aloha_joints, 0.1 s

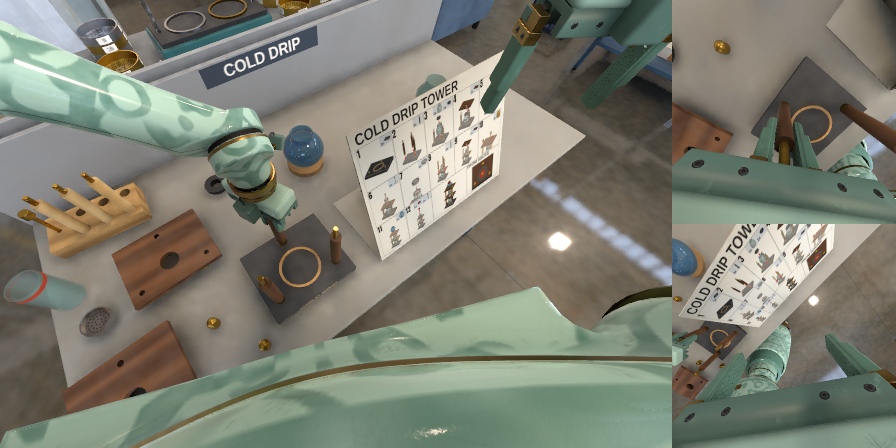R joints 124 72 -84 129 -117 137 19, 350 -306 1100, 0 0 -100, -18 -98 0, 110. L joints 117 10 -129 109 -100 59 -149, 414 45 843, 1 -1 -100, -70 -72 0, 21. Torso joints 279. Base. Camera 152 -16 1294, 45 -11 -89, -24 -97 0
[2.034, 0.177, -2.251, 1.895, -1.747, 1.038, -2.607, 0.19, 2.158, 1.259, -1.458, 2.243, -2.046, 2.392, 0.333, 1.00, 0.279, 0.000, 0.000, 0.000]

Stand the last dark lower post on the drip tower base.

[2.031, 0.178, -2.248, 1.894, -1.752, 1.043, -2.547, 0.28, 2.158, 1.259, -1.458, 2.243, -2.046, 2.392, 0.333, 1.00, 0.279, 0.000, 0.000, 0.000]
